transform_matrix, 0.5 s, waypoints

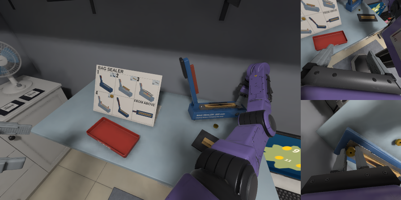R 140 -850 938, 0 0 -100, -3 100 0, 26. L 449 48 1167, -22 -75 -62, -97 26 3, 94. Base. Camera 110 -59 1452, 54 -54 -65, -71 -71 0
right matrix: -1.000 -0.029 0.000 0.140 -0.029 1.000 -0.001 -0.850 0.000 -0.001 -1.000 0.938; gripper: 0.026
left matrix: -0.135 -0.966 -0.222 0.449 -0.603 0.258 -0.755 0.048 0.786 0.032 -0.617 1.167; gripper: 0.094
base: 0.000 0.000 0.000

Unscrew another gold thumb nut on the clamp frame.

right matrix: -0.351 -0.936 -0.010 0.139 -0.936 0.351 0.003 -0.850 0.001 0.010 -1.000 0.938; gripper: 0.016
left matrix: -0.135 -0.966 -0.222 0.449 -0.603 0.258 -0.755 0.047 0.786 0.032 -0.618 1.167
